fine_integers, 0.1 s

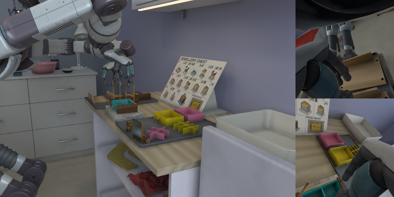R 609 71 164, 5 -4 -100, 80 -60 6, 11, tips 22 36 153, 23 80 155, 9 55 87. L 542 420 100, -5 -4 -100, 83 55 -6, 20, tips 21 -38 153, 34 -78 154, 9 -78 154. Base. Camera 529 -1208 388, 15 96 -23, 99 -15 0
60862,7051,16359,27647,13745,386,1082,2168,3607,15304,2325,7992,15479,872,5464,8707,54216,41981,10043,-14817,-27428,870,1956,2129,-3819,15296,3375,-7799,15437,883,-7830,15399,0,0,0

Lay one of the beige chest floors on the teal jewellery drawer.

64211,5298,20320,27658,13739,342,1067,2188,3623,15307,2328,7976,15473,871,5452,8976,54271,41975,7993,-17277,-25878,689,2027,2155,-3750,15310,3351,-7827,15470,881,-7853,15408,3,-11,0
